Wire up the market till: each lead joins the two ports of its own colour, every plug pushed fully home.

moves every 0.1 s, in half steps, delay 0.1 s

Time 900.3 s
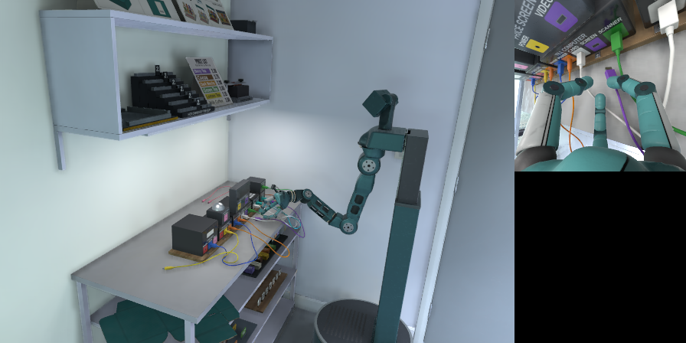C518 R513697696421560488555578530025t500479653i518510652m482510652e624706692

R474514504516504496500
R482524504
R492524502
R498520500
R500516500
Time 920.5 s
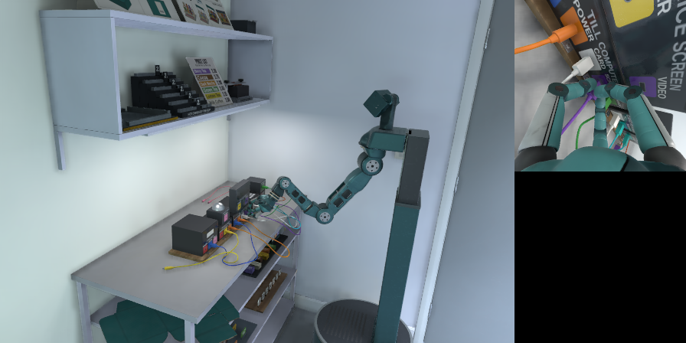C518 R496697698427559536500448586007t500485652i498499643m484509652e590692690

Rt499516492i498501499m522489488
Rt499516492i498501499m522489488
Rt499516492i498501499m522489488
Rt499516492i498501500m522489488
Rt499516492i498501500m522489488
Rt499518490i495500497m525487485
R484504512t499521489i492498495m528485482
R482504512t499521488i491498494m529485481
Rt500522488i493496495
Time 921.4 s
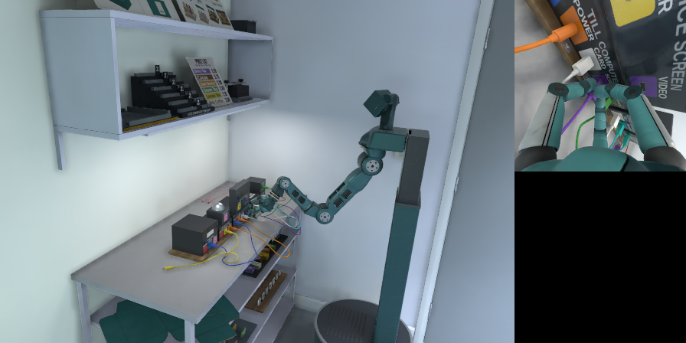C518 R495697698427559536500448586007t500485652i498499642m484509652e590692690

hold
hold
R488504510t500521489i495497497m527484483
R492504508
Rt500519490i496498497m526485484
R490506508500500502500
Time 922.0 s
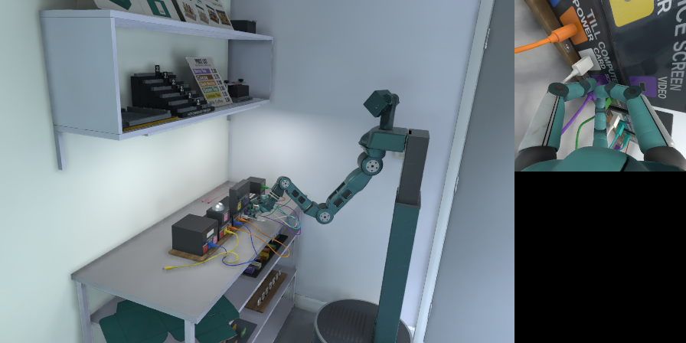C518 R496697698427559536500448586007t500485652i498499642m484509652e591692690

R490504508494500504500i496498498m525486485
R490502508490502506500
R490500510t500518490i497498498
R490500510500500502500m524486485
R490502510508500498500
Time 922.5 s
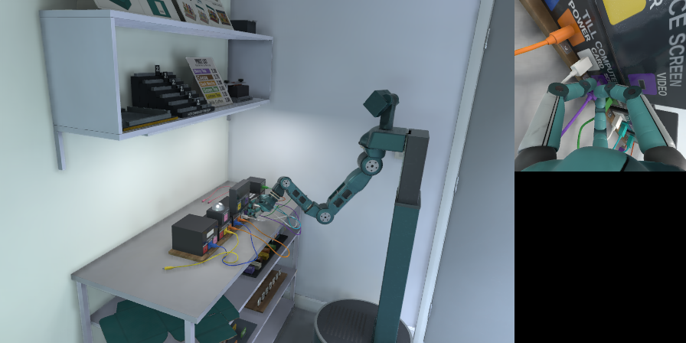C518 R495697698426559533502453588007t500485652i498499643m484509652e592693691

R490504510514500494500t500518491
R490506506516502494500
R488508504514502496500
R488506504
R488502506500500502500
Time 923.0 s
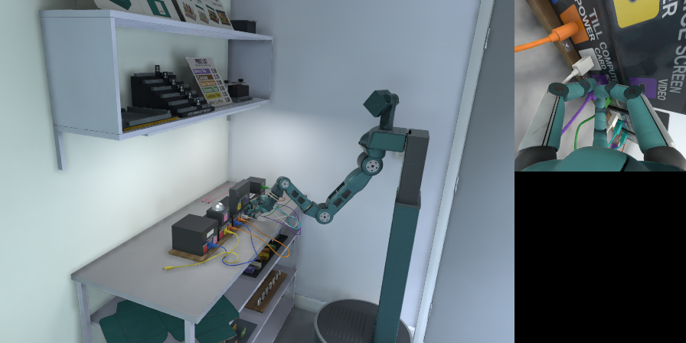C518 R495697698428558539500444583007t500485652i498499642m484509652e590692689

R488500508492500504500
R490500510488500506500
R490502510494500504500
R490504508502500500500
hold
